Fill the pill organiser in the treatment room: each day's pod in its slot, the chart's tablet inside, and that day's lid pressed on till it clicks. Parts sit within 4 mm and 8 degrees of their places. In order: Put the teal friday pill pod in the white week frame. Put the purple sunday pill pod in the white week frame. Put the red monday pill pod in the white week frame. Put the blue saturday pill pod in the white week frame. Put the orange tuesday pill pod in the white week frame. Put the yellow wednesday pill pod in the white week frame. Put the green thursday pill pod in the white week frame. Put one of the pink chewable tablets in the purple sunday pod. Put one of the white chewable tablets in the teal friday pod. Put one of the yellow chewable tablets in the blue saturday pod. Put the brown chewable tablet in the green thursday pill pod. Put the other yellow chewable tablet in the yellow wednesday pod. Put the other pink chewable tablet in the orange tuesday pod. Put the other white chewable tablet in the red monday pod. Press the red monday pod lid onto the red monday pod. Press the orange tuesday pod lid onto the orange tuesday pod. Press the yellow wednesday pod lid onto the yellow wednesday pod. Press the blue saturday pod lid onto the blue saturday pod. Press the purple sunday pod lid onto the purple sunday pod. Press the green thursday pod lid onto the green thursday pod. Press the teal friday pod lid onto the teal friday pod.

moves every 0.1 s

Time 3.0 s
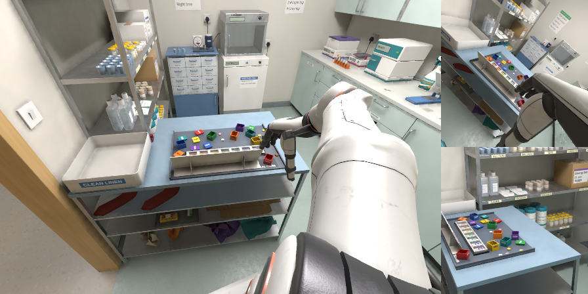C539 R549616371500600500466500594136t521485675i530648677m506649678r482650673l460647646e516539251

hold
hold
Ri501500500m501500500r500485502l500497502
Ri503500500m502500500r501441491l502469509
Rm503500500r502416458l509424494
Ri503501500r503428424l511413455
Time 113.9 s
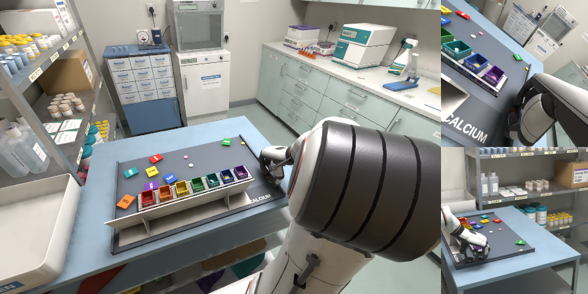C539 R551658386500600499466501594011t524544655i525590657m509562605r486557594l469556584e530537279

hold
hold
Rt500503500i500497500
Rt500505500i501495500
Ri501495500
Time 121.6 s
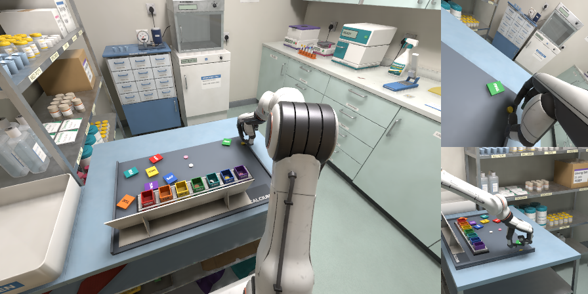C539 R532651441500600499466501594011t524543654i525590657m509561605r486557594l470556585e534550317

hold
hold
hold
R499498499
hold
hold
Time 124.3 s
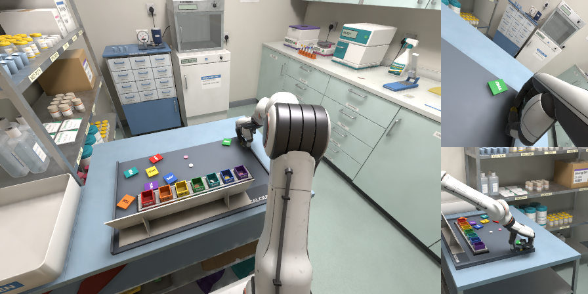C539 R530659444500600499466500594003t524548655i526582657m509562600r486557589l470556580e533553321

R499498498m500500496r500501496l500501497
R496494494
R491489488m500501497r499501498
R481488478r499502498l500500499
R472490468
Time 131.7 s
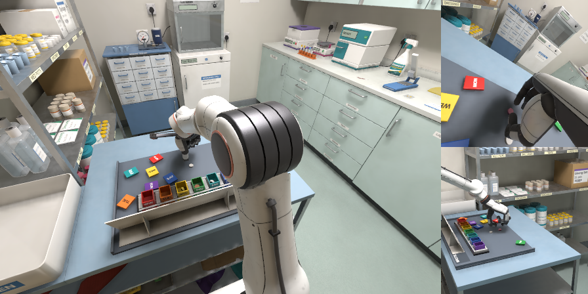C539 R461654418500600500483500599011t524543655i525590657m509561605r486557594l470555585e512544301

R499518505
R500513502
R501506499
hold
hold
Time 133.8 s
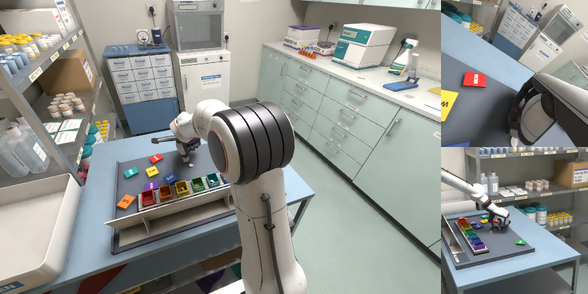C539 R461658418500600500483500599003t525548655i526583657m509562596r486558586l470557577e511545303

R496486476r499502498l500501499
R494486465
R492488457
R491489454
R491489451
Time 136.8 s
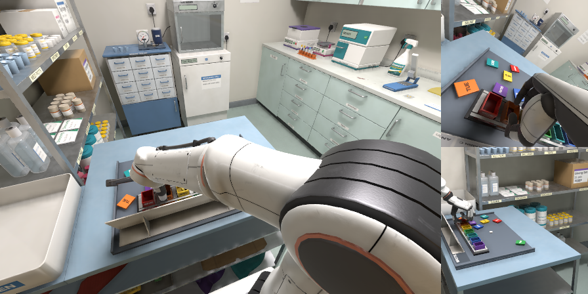C539 R450649364500600500483500599012t524543655i525590657m509562604r486557593l470555583e528537269

Rm500500501l500501502
hold
hold
R506495509499497500500
R511492519499493500500
R514493527500490500500
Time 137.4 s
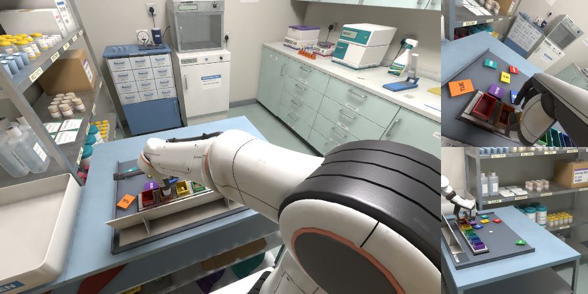C539 R453647369500600499476501597011t524544655i525590657m509562605r486557594l469556585e528537269

R516496531500488500500
R517498532500488501500
R516499531501489501500
R515499529501490500500
R515499529501490500500
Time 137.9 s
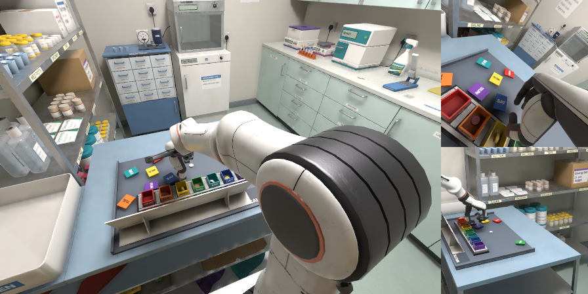C539 R460646384500600499457501590011t524544655i525590657m509562605r486557594l469556585e524537276

R516500529501489500500
R516501529501489500500
R515502529501489501500
R514506526501490501500
R512512521501492500500
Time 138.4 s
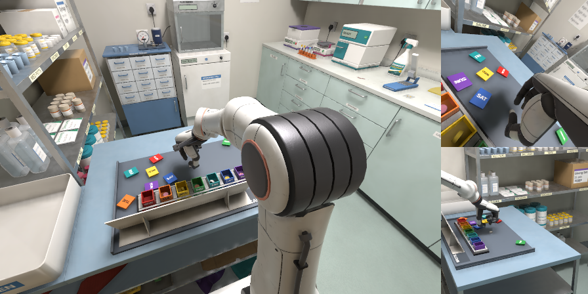C539 R468649401500600499439501579011t524544655i525590657m509562605r486557594l469556585e521539288

R508511513501495500500
R504505505
hold
hold
R500500500
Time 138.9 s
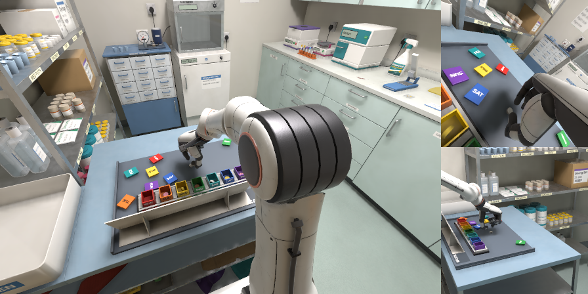C539 R470651403500600499436500577011t524544655i525590657m509562605r486557594l469556585e520540293

R497508502
R495515504
R497517503
R500513501
R501508499
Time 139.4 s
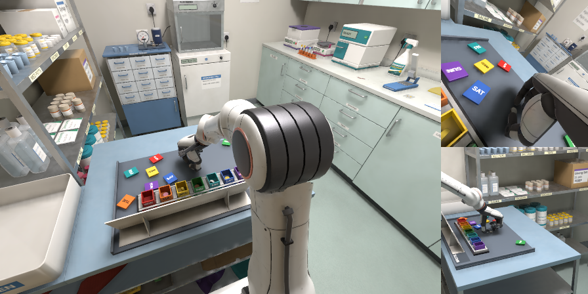C539 R468659405500600499436501577011t524544655i525590657m509562605r486557594l469556585e519541297

hold
hold
Rt500502500i500497500
Rt500504500i501495500
Rt500504500i501495500
Rt500504500i501495500
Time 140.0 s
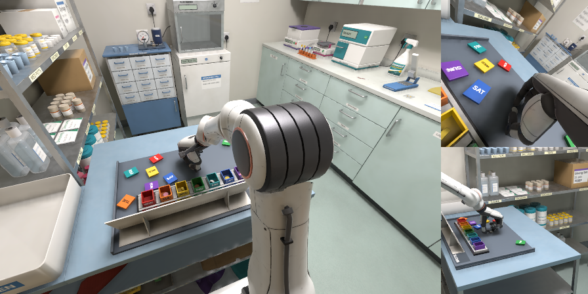C539 R468659405500600500436500577006t524547655i525586657m509562605r486557594l469556585e519541297

Ri500495500
Rt500502500i500495500
Rt500499499i500499499
Rt500501498i500497498m500500498r500500498l501500498
Rt500502498m500499495r500500496l501501496
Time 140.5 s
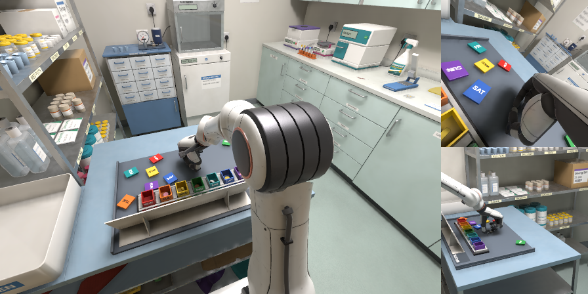C539 R468659405500600500436500577003t524548654i525583656m509562604r486557593l470556584e519541297

Rt500504499r500500496
Rm500500495r500500496l501501496
Rm500500496r500500496l500501497
Ri501497499m500500496r500501496l500501497
R500498499m500501497r500501497l500501497
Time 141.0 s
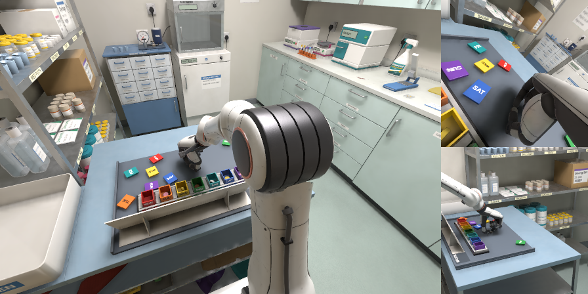C539 R468659405500600500436500577003t524548655i525583657m509561597r486557587l470557578e519541297

R499492497
R496484493m500501498r500502498
R489479483
R482479473
R476482464
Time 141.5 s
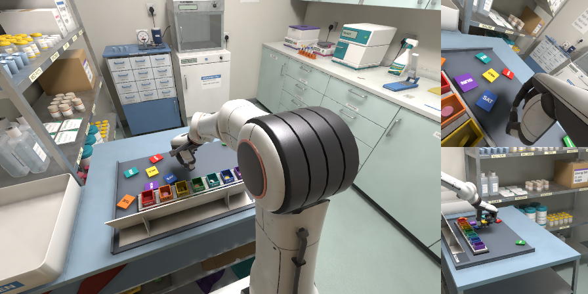C539 R462650396500600500437500577003t524548655i526583657m509562594r486559584l469558576e520539289

R473486459
R471490458
R470493458499499500500
R470494458
R471494458
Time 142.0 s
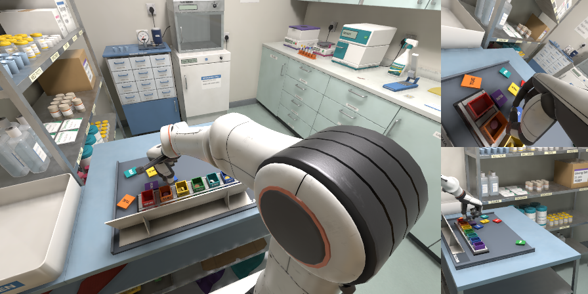C539 R446646373501600500436500577003t524548655i526583657m509562594r486559584l469558576e523537275

R473496459
R475499463
R481505472
R487509481
R494508491
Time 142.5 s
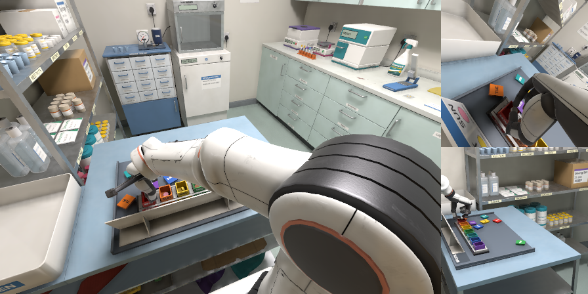C539 R435648358501600500436500577003t524548655i526583657m509562594r486559584l469558576e526537271

hold
hold
R501499500
hold
R501501500
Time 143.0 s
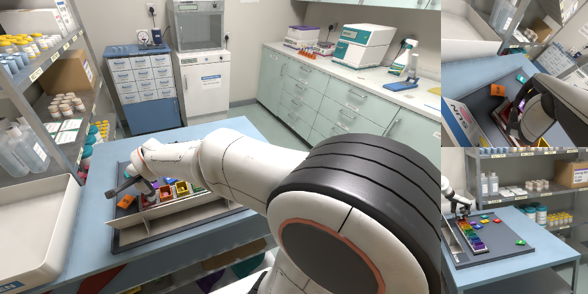C539 R435648358500600500436501577003t524548655i526583657m509562594r486559584l469558576e526537271

R501503500t501502499
Rt500501500i500499500
Rt500499500i500501500
Ri500502500
Rt500497500i500503500
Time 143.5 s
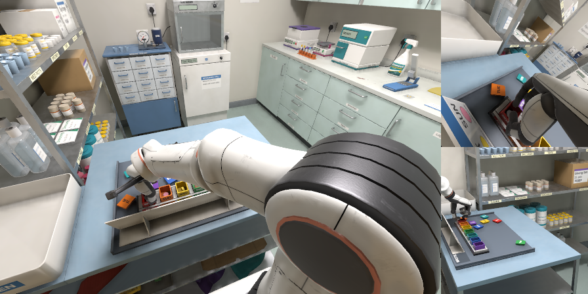C539 R435649358500600499436501577004t524548655i526584657m509562594r486559584l469558576e525537272

R501500499t500495500i499506500m500499504r500499503l500499502
Rt500496500m500499507l500498505
Rm500500508l500498505
R501499500m500500507r500500503l501499506
Rl501499503
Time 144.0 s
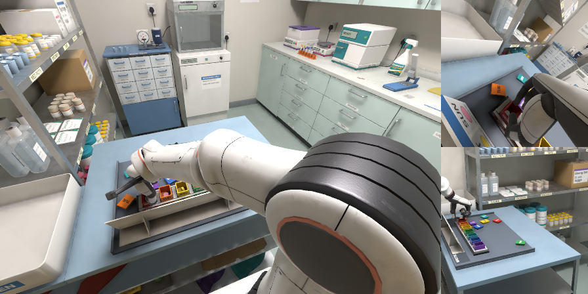C539 R435649358500600499436501577011t524543655i525590657m509561604r486558589l469556583e525537272

Rt500501500r500500503l501500502
Rr499500503l500500501
Rm499501501
Rr500499502
Rr500499502
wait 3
R501500501
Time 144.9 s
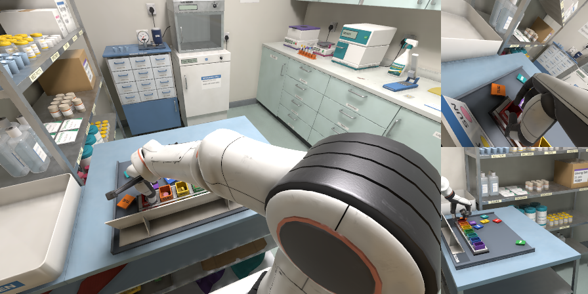C539 R435649358500600499436501577011t524544655i525590657m508562605r486557593l469556584e525537272

hold
hold
hold
R507493506500502500500
R513487513500505500500
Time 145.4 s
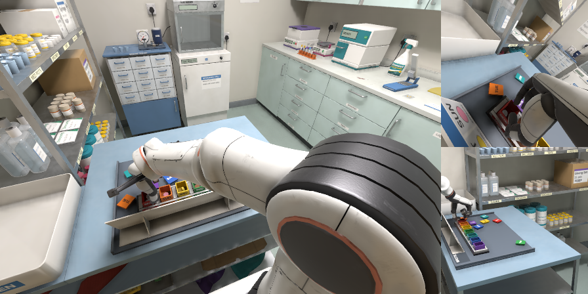C539 R437647360500600499438501578011t524544655i525590657m508562605r486557593l469556584e526537272

R519479520500507500500
R523475525500508500500
R526473528500509500500
R527472530501510500500
R527471531501511499500
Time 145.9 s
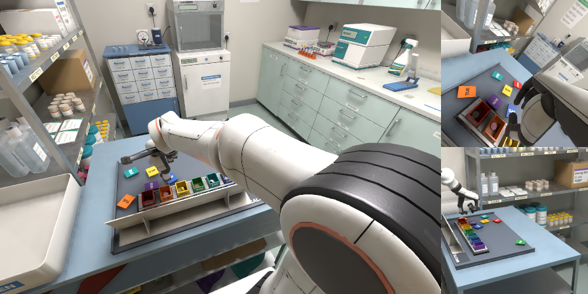C539 R449634374499600499452500588011t524544655i525590657m508562605r486557593l469556584e528537269

R528471531500511499500
R528471531500510499500
R527471530501510499500
R526473528501510499500
R524475526500509499500
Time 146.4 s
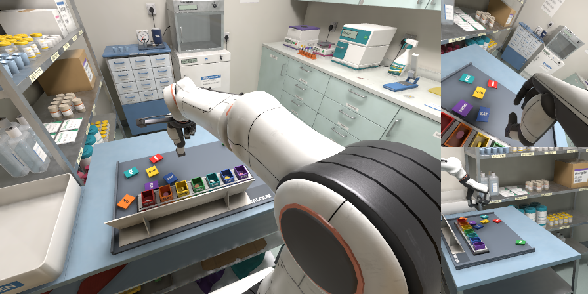C539 R464619391499600499470500595011t524544655i525590657m508562605r486557593l469556584e527537270

R520479522500507499500
R514485516501505499500
R508491509501503499500
R503497502
hold
